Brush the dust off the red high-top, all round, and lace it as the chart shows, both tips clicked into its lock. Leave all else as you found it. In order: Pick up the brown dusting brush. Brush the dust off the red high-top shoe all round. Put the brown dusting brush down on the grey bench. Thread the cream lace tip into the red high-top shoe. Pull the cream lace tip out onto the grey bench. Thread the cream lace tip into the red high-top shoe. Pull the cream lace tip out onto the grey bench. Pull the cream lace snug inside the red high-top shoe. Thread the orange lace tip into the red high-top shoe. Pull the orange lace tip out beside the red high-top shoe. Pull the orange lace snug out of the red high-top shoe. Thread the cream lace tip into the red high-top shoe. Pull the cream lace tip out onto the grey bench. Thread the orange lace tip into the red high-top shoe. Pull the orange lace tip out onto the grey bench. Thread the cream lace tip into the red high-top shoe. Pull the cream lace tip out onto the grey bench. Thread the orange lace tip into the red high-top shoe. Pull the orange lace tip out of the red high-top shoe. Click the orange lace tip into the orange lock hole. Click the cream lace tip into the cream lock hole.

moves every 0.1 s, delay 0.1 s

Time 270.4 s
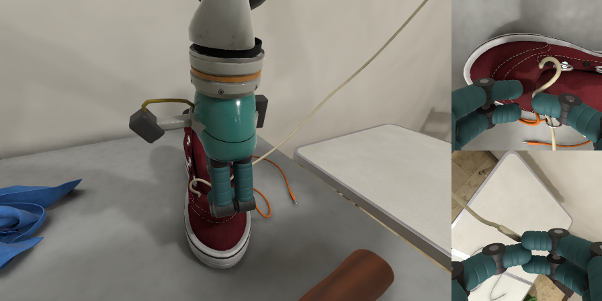C530 R587466339513587548531450581000t500495629i512503630m488503630e629442262 L499542303495598517472482594008t500513629i512488630m488488631e438451277 E488530

R501499500
R503497501
R506494502
R508492503499500500500
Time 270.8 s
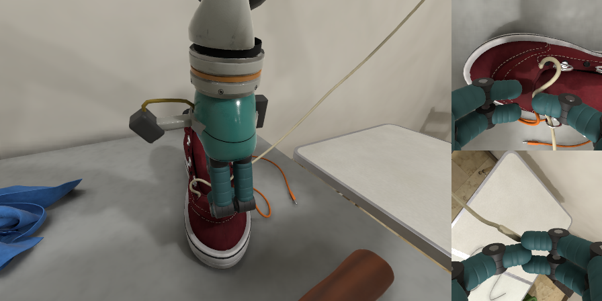C530 R588465339513587548531450581000t500495629i512503630m488503630e630442262 L499542303495598517472482594008t500513629i512488630m488488631e438451277 E488530

R510491503
R510491504
R509492503
R506494503
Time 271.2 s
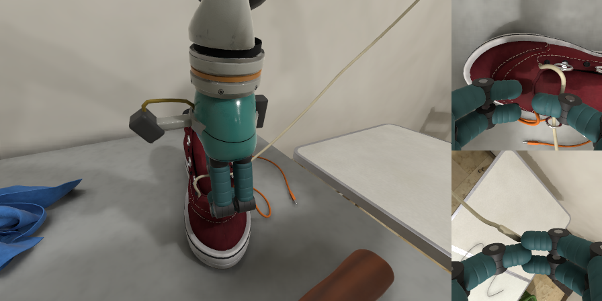C530 R592461341513587548531451581000t500495629i512503630m488503630e629442262 L499542303495598517472482594008t500513629i512488630m488488631e438451277 E488530

R504496502
hold
hold
hold
